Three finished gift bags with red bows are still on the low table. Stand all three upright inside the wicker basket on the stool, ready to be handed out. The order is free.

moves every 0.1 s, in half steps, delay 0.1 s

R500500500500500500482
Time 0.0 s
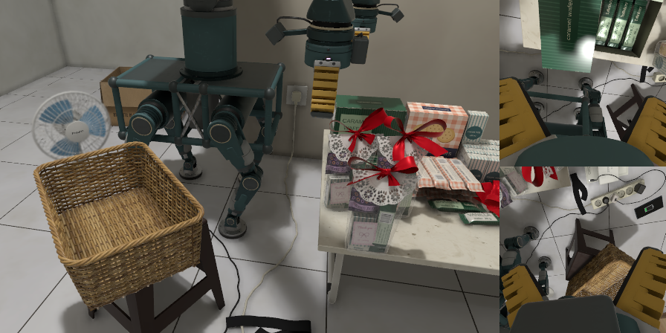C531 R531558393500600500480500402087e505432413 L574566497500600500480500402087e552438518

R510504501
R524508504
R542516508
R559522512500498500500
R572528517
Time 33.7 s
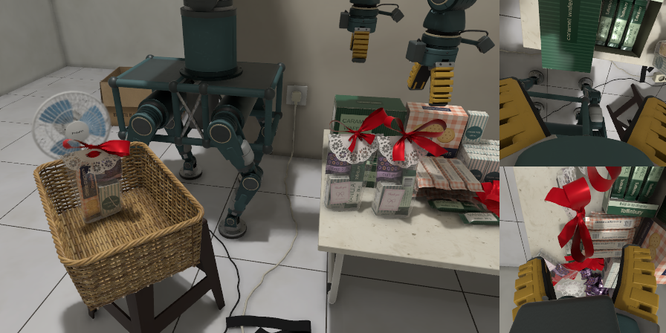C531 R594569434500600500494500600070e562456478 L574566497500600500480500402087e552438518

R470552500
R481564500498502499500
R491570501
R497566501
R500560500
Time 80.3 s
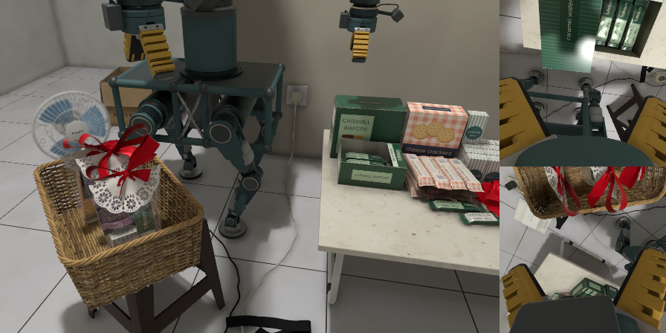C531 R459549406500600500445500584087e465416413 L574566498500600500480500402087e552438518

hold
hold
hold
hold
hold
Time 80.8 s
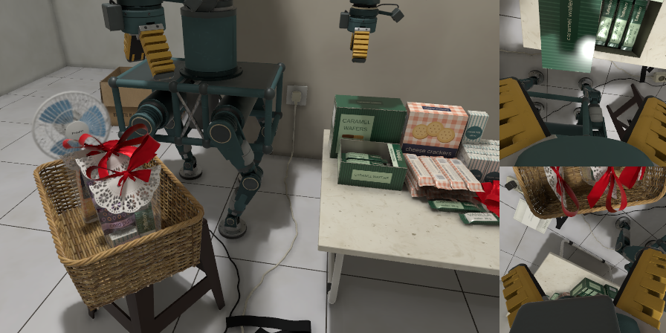C531 R459549406500600500445500584087e465416413 L574566498500600500480500402087e552438518

hold
hold
hold
hold
hold
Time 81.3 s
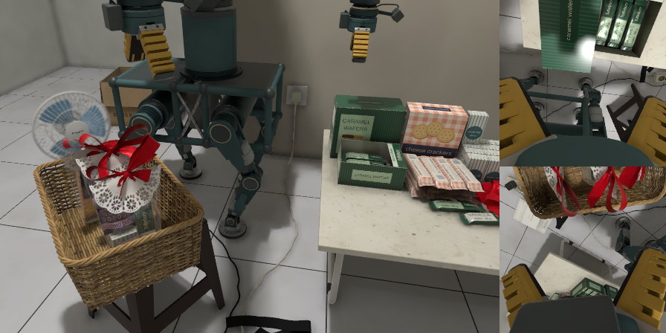C531 R459549406500600500445500584087e465416413 L574566498500600500480500402087e552438518

hold
hold
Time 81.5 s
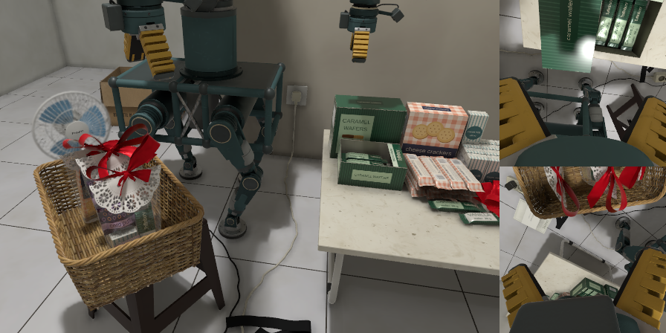C531 R459549406500600500445500584087e465416413 L574566498500600500480500402087e552438518

hold
hold
hold
hold
hold
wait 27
done
